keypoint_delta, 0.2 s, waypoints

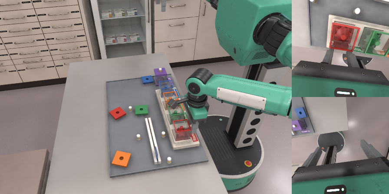R 65 399 1198, 0 100 0, -19 0 98, 110. L 152 635 555, -2 100 -1, -16 0 99, 35. Base. Camera 716, -2 66 75, 100 3 0

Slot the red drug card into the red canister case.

R500500500 L500501500498499513502499486 B500500500
